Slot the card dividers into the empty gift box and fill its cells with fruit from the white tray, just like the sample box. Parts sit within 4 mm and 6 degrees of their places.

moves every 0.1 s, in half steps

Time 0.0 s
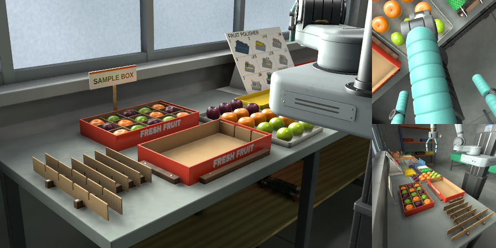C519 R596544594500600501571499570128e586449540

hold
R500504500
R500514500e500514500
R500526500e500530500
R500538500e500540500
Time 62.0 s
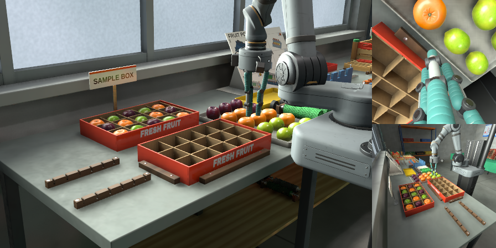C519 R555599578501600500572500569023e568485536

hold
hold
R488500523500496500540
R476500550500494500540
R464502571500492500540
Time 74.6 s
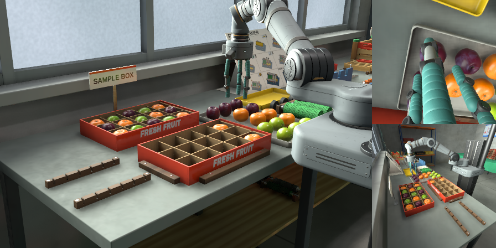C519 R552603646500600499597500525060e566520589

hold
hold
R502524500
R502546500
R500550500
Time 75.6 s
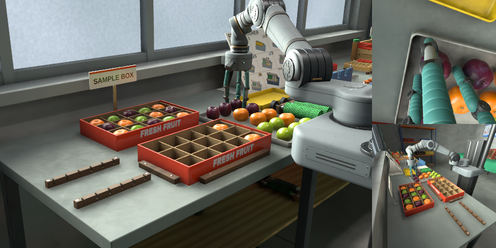C519 R552613646500600500597500525060e565524590

hold
R500500500
hold
hold
hold
R500496500500498500497
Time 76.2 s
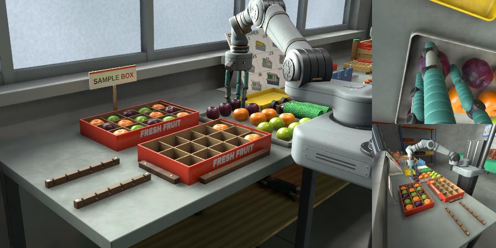C519 R552613646500600500597500524047e565524590

R500470500
R500440494
R497430466502496500500
R492438430500490500500
R486460403500488498500
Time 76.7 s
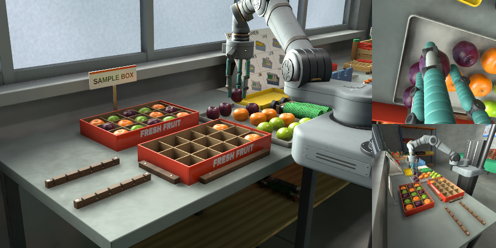C519 R551600639499600501596500528047e565513582

R485484391498488498500
R487498387498488498500
R489500387498486498500
R487500385498486500500e486462407
R487500385498486500500
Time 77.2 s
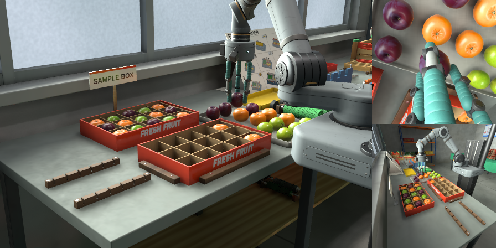C519 R547598609499600501592500540047e561498557

R487500385498486498500
R487500387498486498500
R487500391498488498500
R487502395498488498500
R490506406498490498500
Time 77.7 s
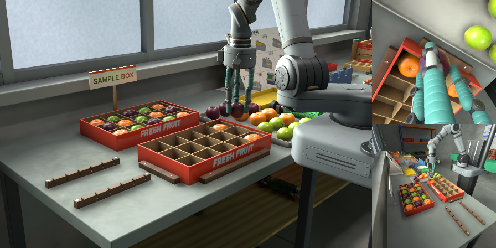C519 R543598579500600501586500551047e560490533

R492514420498490498500
R493526440
R495538462498496500500
R499540482
R500534494
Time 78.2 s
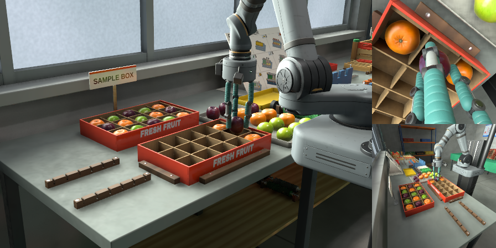C519 R541605565500600501583500555047e558489527

R500518500
hold
hold
R500500500
R500500500500500500505
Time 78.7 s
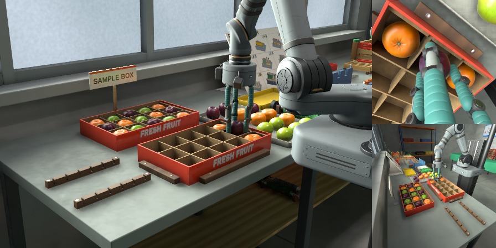C519 R541608565500600500583500555047e557490528

R500500500
hold
hold
R500496502
R500478504
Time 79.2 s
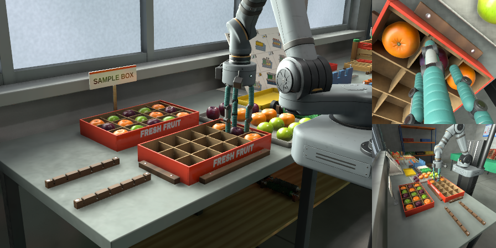C519 R541607565500600500583500555052e557490528

R503458512500498500514
R507458540500494500500
R514468571500492500500
R517486591498490500500
R518496597498490500500
